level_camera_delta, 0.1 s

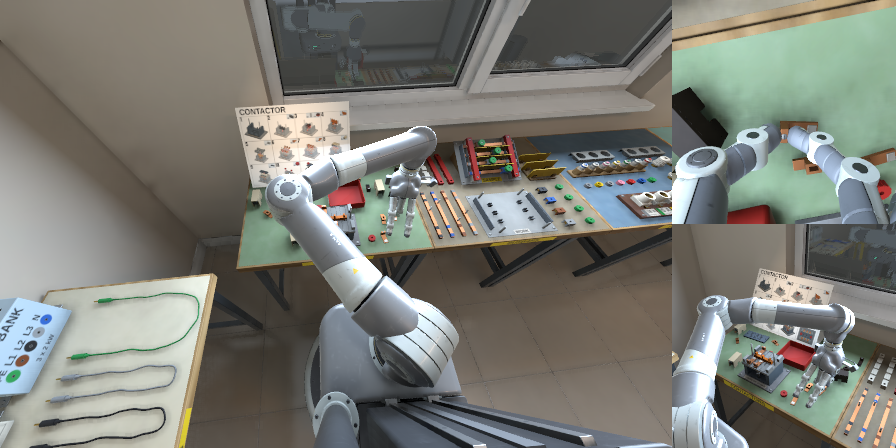R 229 673 529, -1 100 -6, -12 -6 -99, 4, tips 0 -15 176, 30 124 157, 0 13 179, -30 124 157. Base. Head -3 56. Camera 702, 0 83 56, 100 0 0

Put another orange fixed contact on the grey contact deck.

R500499500500500500496t500508496i500493506m500485493r500493506 B500500500
